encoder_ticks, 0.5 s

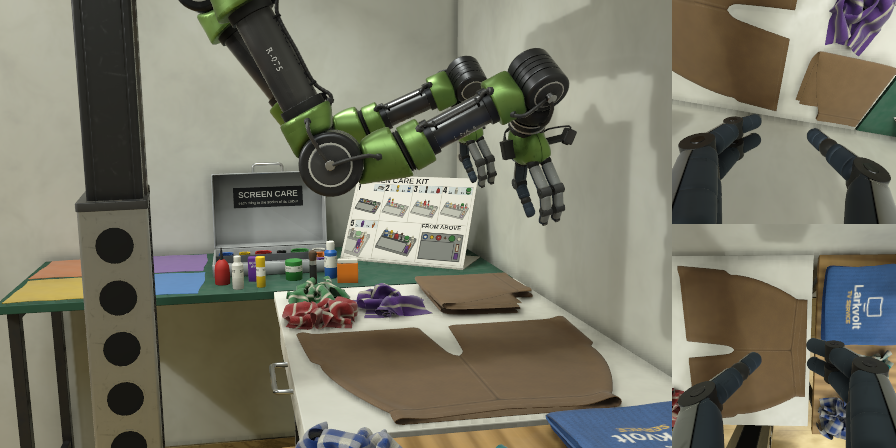R joints 17 19 98 45 -112 89, 591 -287 1129, 21 0 -98, 0 -100 0, 49, tips 0 -34 146, 12 33 147, -12 33 147. L joints -19 30 84 -45 -108 -81, 661 110 1145, 28 0 -96, 0 100 0, 50, tips 0 34 146, 12 -33 147, -12 -33 147. Torso joints 825. Base. Camera -29 -1404 1326, 23 96 -17, 97 -23 -2
2237,2266,3165,2564,779,3057,49,0,-34,146,12,33,147,-12,33,147,1828,2385,3001,1535,821,1125,50,0,34,146,12,-33,147,-12,-33,147,825,0,0,2048

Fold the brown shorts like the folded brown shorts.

2238,2260,3178,2567,775,3060,49,0,-34,146,12,33,147,-12,33,147,1825,2379,3015,1532,816,1122,50,0,35,145,12,-33,147,-12,-33,147,825,81,11,1990
